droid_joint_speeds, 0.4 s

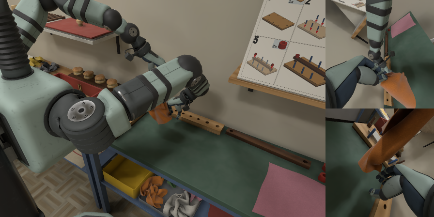R joints 105 19 19 66 -19 -45 -89, 567 -148 65, 1 1 -100, 0 100 1, 30, tips 13 18 104, 17 61 105, 3 61 105, -11 61 103. L joints 134 3 60 94 29 -16 -38, 477 -116 282, -1 0 -100, -58 82 0, 0, tips 13 -33 105, 19 -41 105, 4 -40 106, -11 -39 102. Torso joints 723. Base. Camera -155 -554 694, 68 44 -58, 55 -83 2

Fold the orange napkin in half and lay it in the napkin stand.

[0.00, 0.00, 0.00, 0.00, 0.00, 0.00, 0.00, 0.63, 0.000, 0.000, 0.000, 0.000, 0.000, 0.000, 0.000, 0.000, 0.000, 0.000, 0.000, 0.000, -0.05, -0.08, 0.04, 0.21, 0.09, 0.32, 0.28, 1.00, 0.000, 0.000, 0.000, 0.000, 0.000, 0.000, 0.000, 0.000, 0.000, 0.000, 0.000, 0.000, 0.000, 0.000, 0.000, 0.000]
